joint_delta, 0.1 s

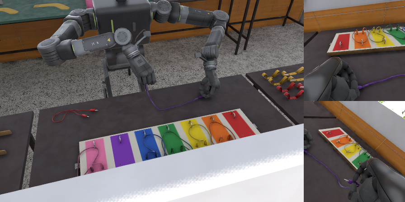R joints 97 26 -79 106 63 -75 65, 509 24 146, -6 16 -98, 94 34 0, 0, tips 18 34 106, 19 55 108, 7 44 66, -10 41 59, -21 40 54. L joints 59 75 -64 114 53 -40 76, 520 293 15, 14 -48 -87, -96 -28 0, 0, tips 17 -39 106, 19 -51 108, 7 -44 69, -10 -41 61, -21 -40 55. Torso joints 191. Base. Camera 1313 -176 748, -74 19 -65, 27 96 -1

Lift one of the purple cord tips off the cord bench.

R500500500499500500499500t500502499i500497498m500500500r500500500l500500500 L476507497522459509537500t501498499i500502499m500500500r500500500l501500500 B500500500
